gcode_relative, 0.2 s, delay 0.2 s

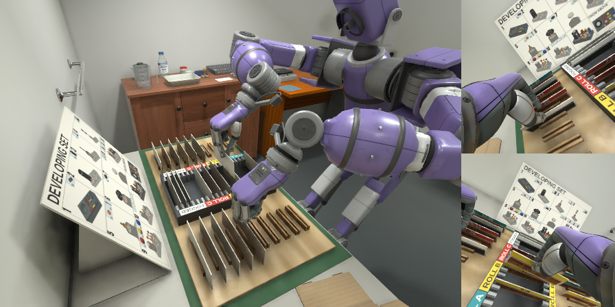R 583 11 995, 10 8 -99, 99 -12 9, 0, tips 15 40 124, 17 52 126, 6 45 62, -10 43 55. L 618 208 949, 0 0 -100, -100 0 0, 3, tips 15 -34 124, 15 -60 126, 6 -43 74, -10 -40 66. Base. Camera 824 536 1348, -38 -76 -52, -90 44 0

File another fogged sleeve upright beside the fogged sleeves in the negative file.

T1 G91 G1 X-0.2 Y0.7 Z-11.5 A0.0 B0.0 C0.9 S0.0
T2 G91 G1 X0.1 Y0.0 Z-2.6 A0.1 B-0.3 C0.0 S2.7
